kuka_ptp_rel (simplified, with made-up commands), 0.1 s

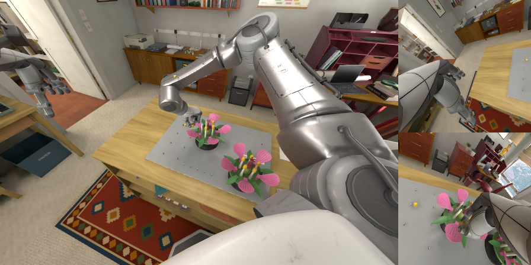R joints 99 45 -110 91 -98 87 -37, 610 -214 206, 0 0 -100, 21 -98 0, 1, tips 17 39 134, 18 64 135, 7 49 67, -12 46 60. L joints 79 66 -45 129 74 -99 76, 587 193 483, 0 0 -100, -100 0 0, 104, tips 9 10 133, 25 -112 135, 6 -113 135, -11 -113 131. Torso joints 836. Base. Head -25 47. Camera 129 -33 694, 62 -29 -73, -42 -91 0

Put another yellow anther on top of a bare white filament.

R: PTP_REL {A1 0.12, A2 2.97, A3 -0.52, A4 0.67, A5 -2.19, A6 -2.21, A7 -4.11}
R: GRIP(0.0)
